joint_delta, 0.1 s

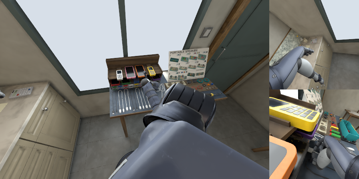R joints -1 17 34 86 -29 -80 109, 327 -655 9, 27 -31 -91, -68 -73 4, 0, tips 17 35 107, 19 55 108, 6 44 74, -10 40 66, -21 39 60. L joints 84 15 -50 88 46 -108 51, 608 60 454, 0 0 -100, -100 0 0, 96, tips 15 12 123, 21 -106 124, 4 -106 125, -13 -107 122, -28 -104 102. Torso joints 843. Base. Head -53 50. Camera 97 -61 691, 39 -51 -76, -79 -61 0

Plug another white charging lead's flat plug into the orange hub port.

R506504499495500499498500t500502500i500499500m500500500r500500500l500500500 L500499500498500501499500 B500500500
